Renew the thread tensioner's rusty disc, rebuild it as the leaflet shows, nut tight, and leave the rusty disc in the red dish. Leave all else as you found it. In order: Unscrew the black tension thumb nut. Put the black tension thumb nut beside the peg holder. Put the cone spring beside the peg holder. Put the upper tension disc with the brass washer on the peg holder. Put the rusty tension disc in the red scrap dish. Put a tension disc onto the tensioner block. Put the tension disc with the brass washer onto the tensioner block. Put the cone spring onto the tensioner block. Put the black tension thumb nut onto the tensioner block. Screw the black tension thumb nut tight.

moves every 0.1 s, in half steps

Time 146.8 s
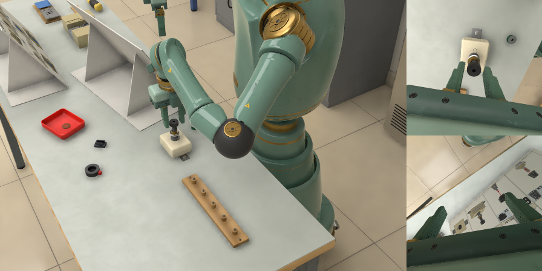C541 R461715636500600500517500401110e468653708 L474738539500600500586500551034e513702481

L500498500500392500500
L500500500500392500500
L500500500500392500500
L502498499500392500500e500480494
L502498499500392500500
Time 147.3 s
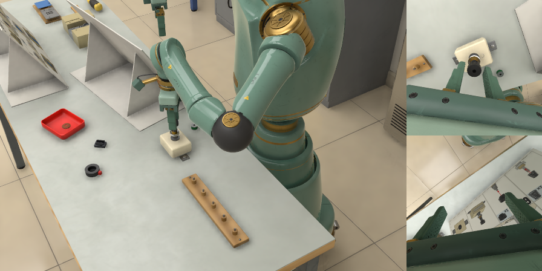C541 R461715636500600500517500401110e468653708 L474738539500600500500500600034e512695479

L501498502502392499500
L501498502502392499500
L500500500499392498500
L502500499499392498500
L502498499500390500500
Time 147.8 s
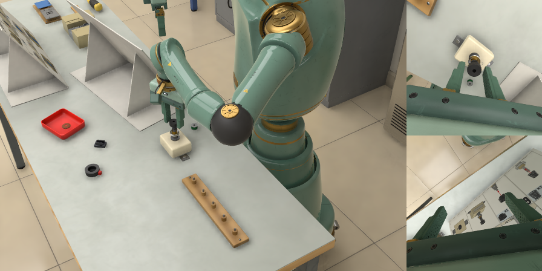C541 R461715636500600500517500401110e468653708 L474738539500600500414500550034e511689478

L500498500500392500500
L500498500500392500500e497488499
L500498500499392498500
L503500501501392497500
L503500501502392499500
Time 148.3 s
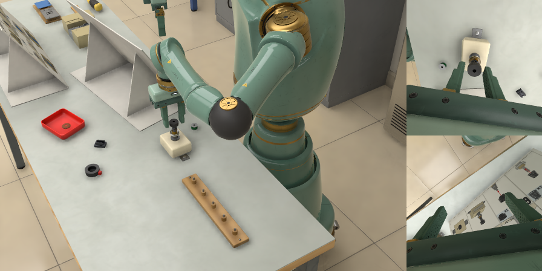C541 R461715636500600500517500401110e468653708 L474738539500600500413500450034e511684477

L502498499500392500500
L500498500500392500500
L500500500500392500500
L500500500499392498500
L500498500501390497500
